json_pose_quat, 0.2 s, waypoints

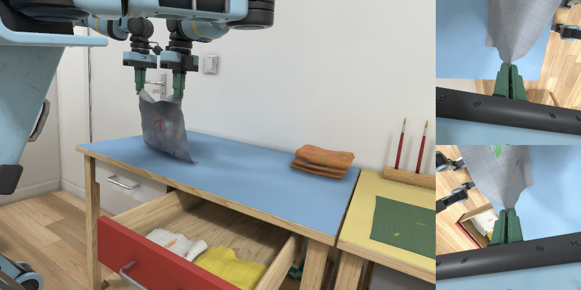R 463 -96 1010, 0 -1 -100, 99 -11 0, 2. L 494 135 1013, 0 -1 -100, -99 12 0, 3. Base. Camera -122 -685 1058, 79 57 -23, 60 -79 9
{"right": {"position": [0.463, -0.096, 1.010], "rotation": [0.003, 0.747, 0.665, -0.001], "gripper": 0.002}, "left": {"position": [0.494, 0.135, 1.013], "rotation": [0.000, 0.663, -0.748, 0.003], "gripper": 0.003}, "base": [0.000, 0.000, 0.000]}

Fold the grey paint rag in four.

{"right": {"position": [0.451, -0.090, 1.042], "rotation": [0.003, 0.748, 0.664, -0.002], "gripper": 0.000}, "left": {"position": [0.490, 0.143, 1.045], "gripper": 0.005}}
